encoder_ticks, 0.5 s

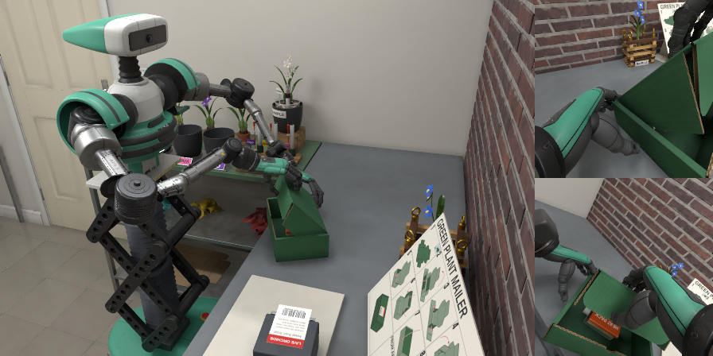R joints 68 36 -82 115 21 -58 65, 492 37 1009, 29 18 -94, 84 41 34, 49, tips 16 14 124, 21 78 125, 4 78 125, -13 78 121, -27 76 109. L joints 61 61 -90 105 18 -19 98, 516 140 896, 15 -54 -82, -99 -1 -17, 83, tips 15 2 124, 21 -96 126, 4 -96 125, -12 -96 122, -27 -94 107. Torso joints 331. Base. Camera 869 -1102 1650, -32 83 -45, 94 34 -4
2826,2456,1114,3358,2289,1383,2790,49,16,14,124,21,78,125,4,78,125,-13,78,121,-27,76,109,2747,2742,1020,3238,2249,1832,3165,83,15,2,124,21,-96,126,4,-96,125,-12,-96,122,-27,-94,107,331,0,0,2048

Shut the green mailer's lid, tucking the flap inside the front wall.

2757,2475,1097,3386,2109,1400,2855,36,15,16,124,21,76,125,4,77,125,-13,77,122,-27,76,109,2748,2741,1019,3237,2250,1832,3164,82,15,2,124,21,-96,126,4,-95,125,-12,-96,122,-28,-97,106,331,0,0,2048
